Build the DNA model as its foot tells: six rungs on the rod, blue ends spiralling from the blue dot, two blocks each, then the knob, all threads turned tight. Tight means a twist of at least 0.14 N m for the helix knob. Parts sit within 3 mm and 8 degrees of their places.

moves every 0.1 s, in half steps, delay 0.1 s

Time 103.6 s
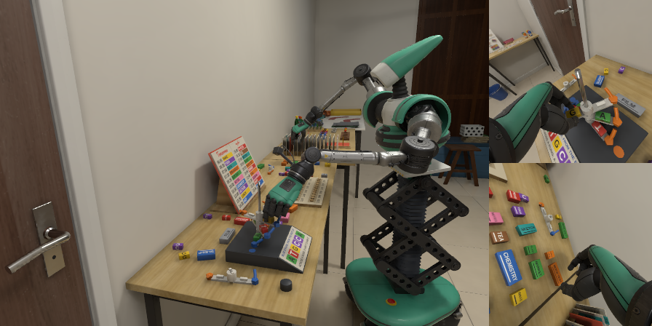C515 R580596732492594533403500477016t515525624i516569625m506543574r490540566l479539559e672497714 L514600472470593520560502580005t515467624i515440625m507455563r490458556l478459551e630560486

hold
hold
L500500500498498499500
L502496501
L500490500500498500500
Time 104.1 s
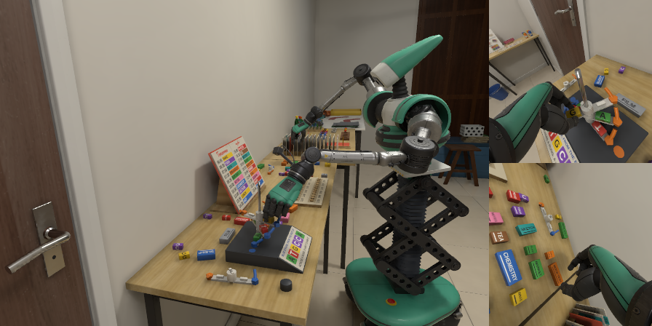C515 R580596732492594533403500477016t515525624i516569625m506543574r490540566l479539559e672497714 L514600472470594519560502580005t515467624i515439625m507455563r490458556l478459551e629560486

L499490502497498500500
L498494503493498499500
L499500502493500499500
L498504499
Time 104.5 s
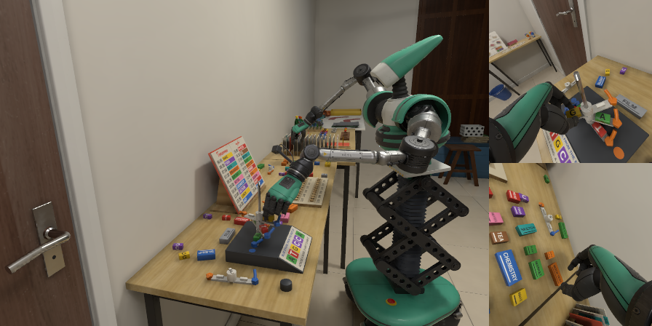C515 R580596731492594533403500477016t515525624i516569625m506543574r490540566l479539559e672497714 L514599473470594516559504581005t515467624i515439625m507455563r490458556l478459551e629560486

L500508500
L500510500
L500508500
L500510500
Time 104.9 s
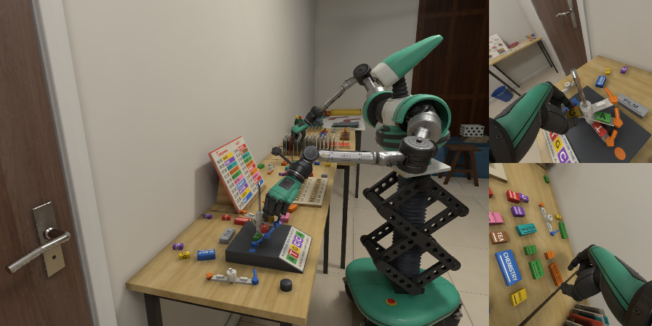C515 R580596731492594533403500477016t515525624i516569625m506543574r490540566l479539559e672497714 L514600473470594515559506581005t515467624i515439625m507455563r490458556l478459551e629560486

L500500500
hold
hold
hold
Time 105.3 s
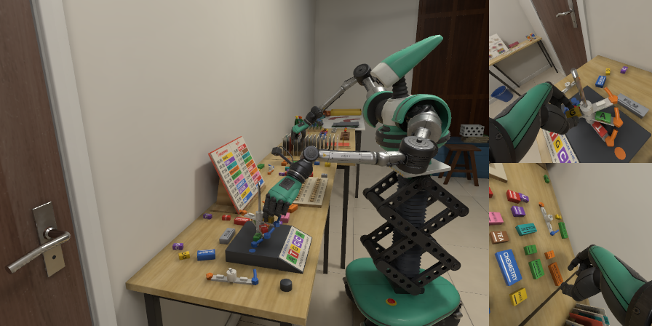C515 R580596732492594533403500477016t515525624i516569625m506543574r490540566l479539559e672497714 L514600473470594515559506581005t515467624i515439625m507455563r490458556l478459551e629560486

hold
hold
R521500496496516499500e520498500 Lt501490497i501509497
R542500492491532498500e547510509 L499498502t500496499i500503499
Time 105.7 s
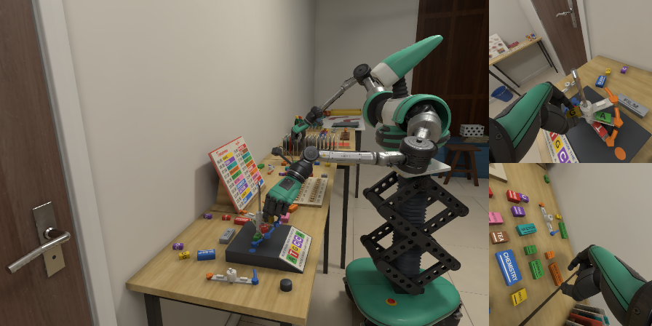C515 R580596732492594533403500477016t515525624i516569625m506543574r490540566l479539559e672497714 L514600473470594515559505581005t515467624i515439625m507455563r490458556l478459551e629560486

R544504476490542500500 L500498500t500501500i500499500
R534512453487552500500 Li500499500
R508516438486558502500e515568540 Lt501502500i500499500
R482518432486558502500e479586547 Lt501502500i500498500
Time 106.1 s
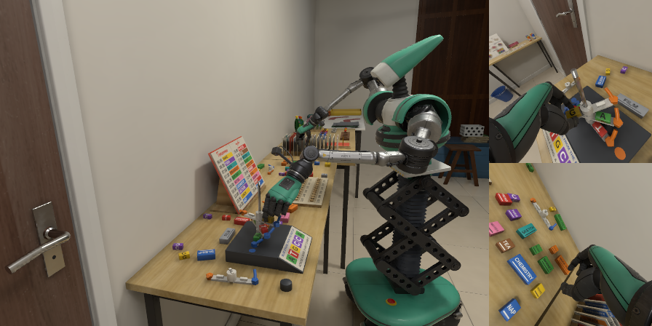C515 R589597726501596527400499508016t515525624i516569625m506543574r490540566l479539559e682503718 L514600473470594515559505581007t515469625i515437626m507455563r490458556l478459551e629560486

R473514443489548501500 L501496498t500505500i499495500m500500501r500500501l500500501
R480510464493532502500 L504490498t500506500i500494500m500501505r500500503
R487506477496522502500 L508482496m500501504r500501503l501502505
R488504480496518502500 L508480496m500501507r500502507l500501503
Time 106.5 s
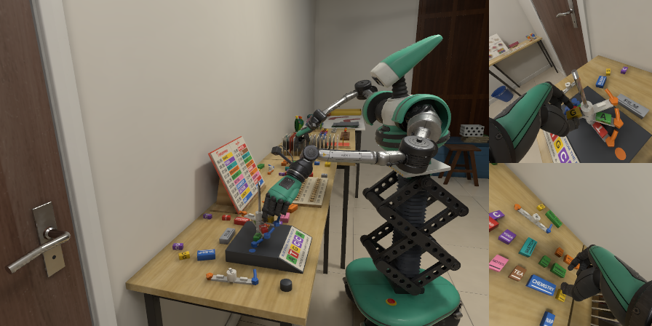C515 R585600714507598517409499541016t515525624i516569625m506543574r490540566l479539559e677520726 L514599472471594515559505581014t515473625i515433626m507456564r490458557l478459552e629559486

R486504482496516502500 L508482496m500500506l501503504
R484506482496516502500 L508484496m500500503r500500504l501502503
R485508483496520502500 L511484496m500500502r500500502l501501503
R484512478493532505500 L522480494500508500500m500500502r500500502
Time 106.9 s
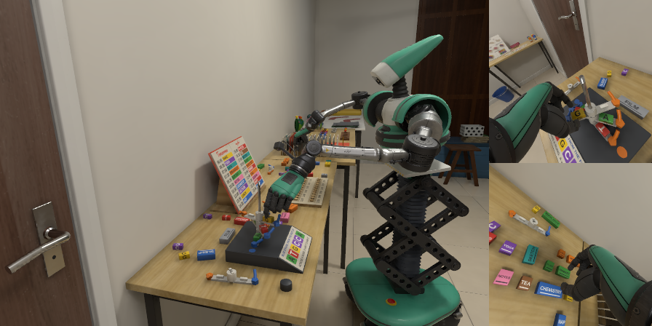C515 R581601709508599513415499553016t515525624i516569625m506543574r490540566l479539559e674539730 L516595471470594515559506581017t515475624i515430626m507456571r490460564l479462557e631558485

R472510458492538507500 L536474493501514498500
R465512447492542507500e418588461 L547478489502522497500m500500502l500499501
R457514441493550509500e408554461 L561492490504536495500
R454516439494556511500e403536455 L570498492504544495500
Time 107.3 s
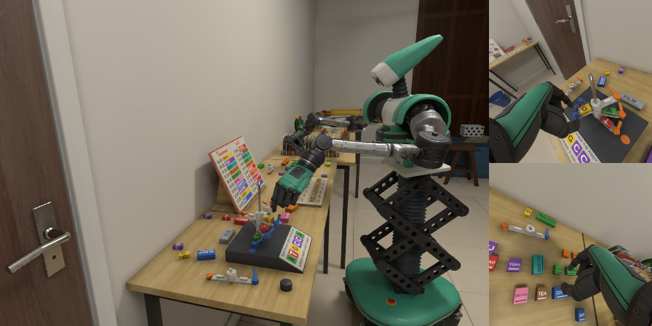C515 R576604701506600505433500574016t515525624i516569625m506543574r490540566l479539559e663570723 L523591470473595518566504575017t515476624i515430626m507457573r490460566l479461559e639554480

R454516436493556512500e404524450 L565496495504542495500
R457516435494554513500e408496458 L548496497504530495500
R460518441496552512500e413456472 L524500499502516497500
R462514448497550510500e417432476
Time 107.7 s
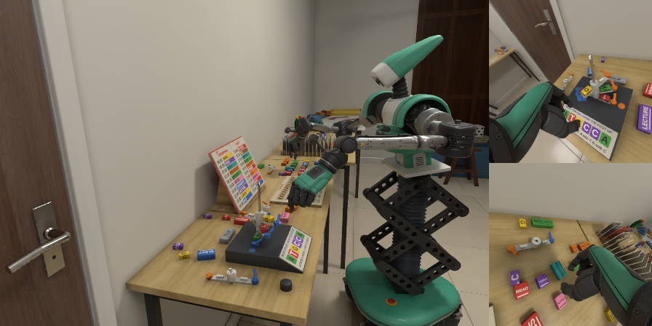C515 R566607686498600499469500595016t515525624i516569625m506543574r490540566l479539559e642575713 L537591469482595527584501554017t515476625i515430626m507457574r490460566l479461559e652546475

R461514446499552512500e416432465
R459516439499554514500e415442446
R462512442500550513500e427456438
R467510451501544511500e443470440
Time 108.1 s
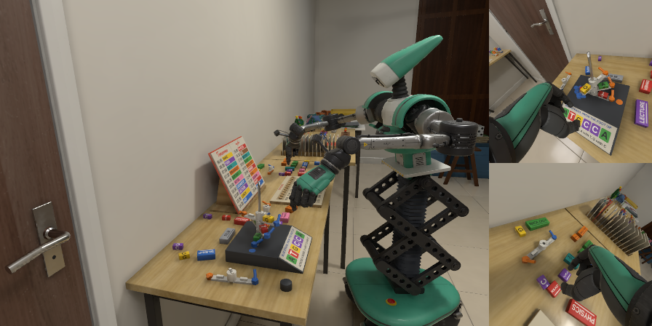C515 R557611674488599501508500600016t515525624i516569625m506543574r490540566l479539559e624561704 L538591469483595528586500552017t515476625i515430626m507457574r490460566l479461559e652545474

R482506471501528508500e465486460
R493502489
hold
hold
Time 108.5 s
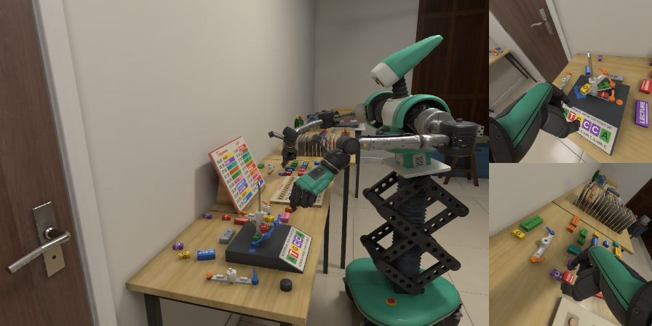C515 R552612667483598506529500596016t515525624i516569625m506543574r490540566l479539559e615557696 L537591469483595528586500552017t515476625i515430626m507457574r490460566l479461559e652545475

R494516511500494500500e503494505
R487534520500488500500e504490508
R487544523498486499500e505498509
R491548518498488499500
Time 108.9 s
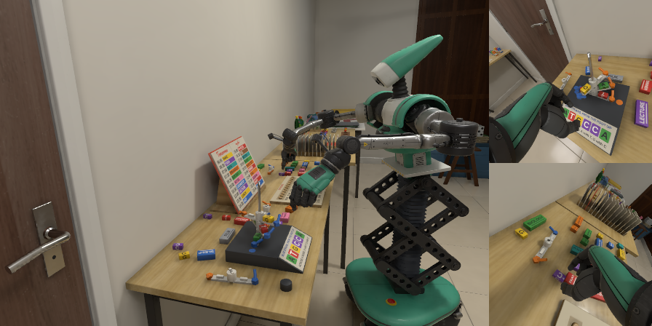C515 R550616669483598505525500597016t516525624i516569625m506543574r490540566l479539559e616556696 L538591469483595528586500552017t515476625i515430626m507457574r490460566l479461559e652545475

R495542509
R500532503
R500516500
hold
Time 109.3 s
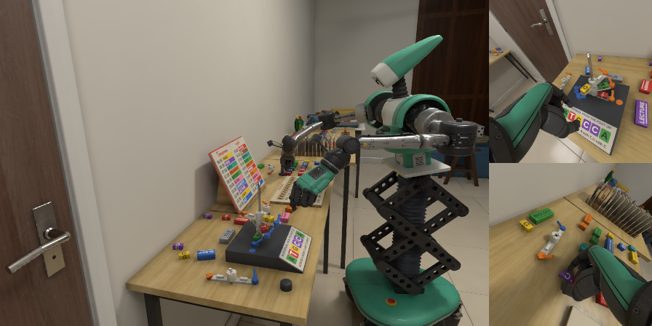C515 R549625672483599503520500598016t515525624i516569625m506543574r490540566l479539559e616558696 L538591469483595528586500552017t515476625i515430626m507457574r490460566l479461559e652545475

Rt499499500i499500500
hold
Rt500503500i500498500
R503502500t500505500i500496500
R503504500i500495500
R502504501500498500500t500505500i500495500
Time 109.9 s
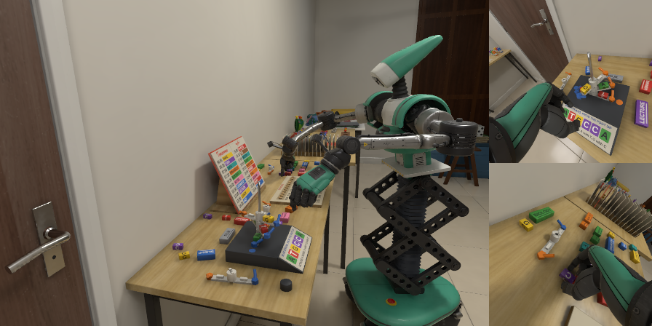C515 R549626672483599503520500598013t515528624i515568625m506543574r490540566l479539559e616559696 L538591469483595528586500552017t515476625i515430626m507457574r490460566l479461559e652545475

Rt500504500i500495500
R501504498500500500500t500504500i501494500
Rt500504500i501494500
Rt500504500i501493500
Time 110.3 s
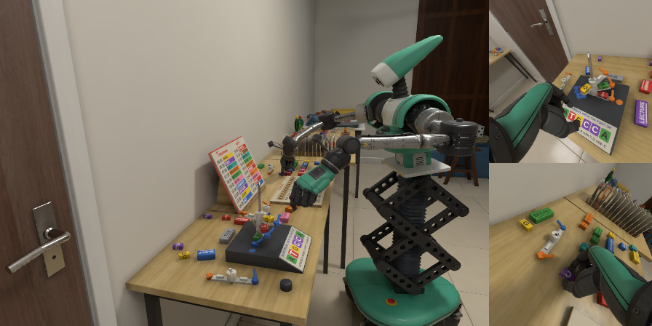C515 R550626672483598504519500598007t515532625i516565626m506544574r490540566l479539559e617559697 L538591469483595528586500552017t515476625i515430626m507457574r490460566l479461559e652545475

R500500497t500502499i500495498
R501478496t500506498i501490497m500500498r500500499l500500499
R501454493500498500500t501511496i501488495m500500497r500500497l500500497
R503448487500484500500t501509497i501492497m500500497
